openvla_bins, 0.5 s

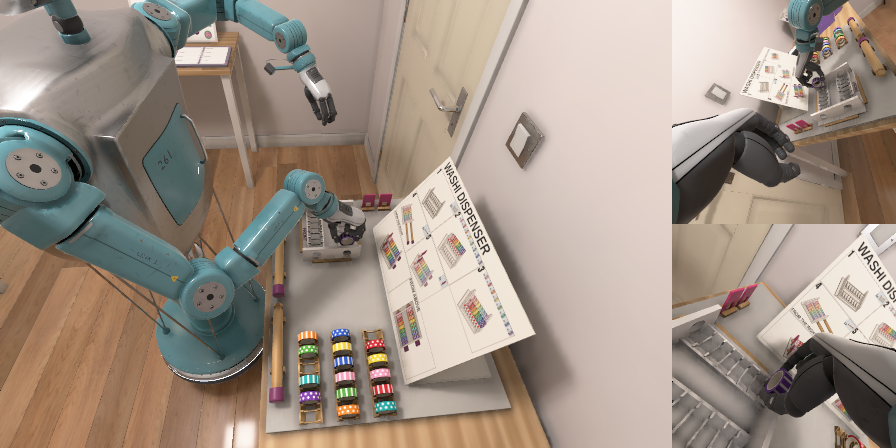R 29 36 854, -4 67 74, 100 -4 9, 21, tips 15 22 124, 16 72 125, 6 45 63. L -38 -307 949, 14 61 78, -64 -55 54, 16, tips 16 -31 124, 24 -62 125, 6 -62 125. Base. Camera 760, 4 -63 -78

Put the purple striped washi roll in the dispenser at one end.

128 135 131 129 129 128 16 128 128 128 128 128 128 128 128 128 128 128 128 128 128 128 43 128 128 128 128 128 128 128 128 128 128 128 128
